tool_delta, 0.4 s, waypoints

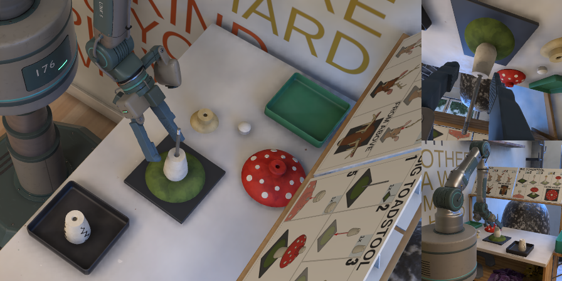R 23 1195 766, 58 70 -42, 60 -2 80, 62. Camera 1317, 7 84 54, 100 -8 0

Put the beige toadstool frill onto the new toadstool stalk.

R528569467489508486492
